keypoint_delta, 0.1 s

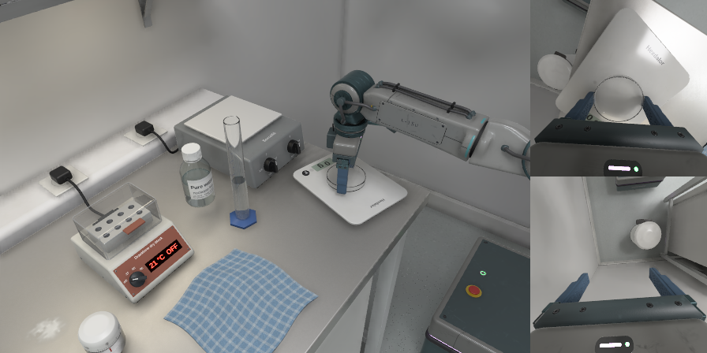R 380 365 1390, 0 100 0, -64 0 -77, 110. L 151 610 746, 0 100 0, -33 0 -94, 87. Camera 649, -3 63 78, 100 5 0

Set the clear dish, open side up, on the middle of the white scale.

R500500500 L500508500496499485506499516
